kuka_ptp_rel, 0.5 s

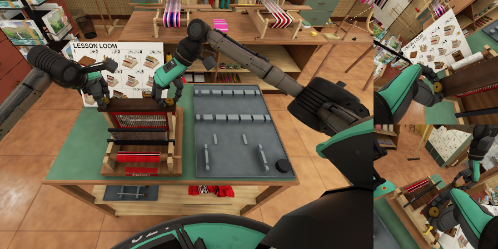R joints 54 39 -49 90 90 -82 -54, 480 -116 1041, 2 -1 -100, -2 100 -1, 30, tips 14 24 124, 24 70 125, 6 70 126, -10 40 62, -22 39 55. L joints 52 30 -51 97 34 -80 40, 555 89 1041, -1 0 -100, -99 14 1, 31, tips 15 -24 125, 23 -69 125, 6 -70 125, -10 -40 63, -21 -39 58. Torso joints 376. Base. Head -20 51. Camera 80 -26 1428, 58 -22 -79, -35 -94 1

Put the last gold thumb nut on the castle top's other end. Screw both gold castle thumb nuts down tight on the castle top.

R: PTP_REL {A1 5.87, A2 -7.91, A3 -2.80, A4 -13.04, A5 3.36, A6 -14.92, A7 -24.67}
R: GRIP(8.5)
R: SET_thumb({thumb_x 0.7, thumb_y 5.8, thumb_z -1.3})
R: SET_index({index_x 0.0, index_y -5.0, index_z 0.0})
R: SET_middle({middle_x 0.2, middle_y -5.6, middle_z 0.0})
R: SET_ring({ring_x 0.1, ring_y 0.6, ring_z 2.1})
R: SET_little({little_x -0.1, little_y -0.1, little_z 3.1})
L: PTP_REL {A1 0.56, A2 -7.81, A3 -0.90, A4 -3.52, A5 -12.95, A6 -15.34, A7 22.11}
L: GRIP(19.3)
L: SET_thumb({thumb_x 0.2, thumb_y -4.7, thumb_z -0.5})
L: SET_index({index_x 0.0, index_y 4.5, index_z 0.5})
L: SET_middle({middle_x 0.5, middle_y 6.7, middle_z 0.0})
L: SET_ring({ring_x 0.0, ring_y 0.4, ring_z 2.3})
L: SET_little({little_x -0.1, little_y 0.0, little_z 1.0})
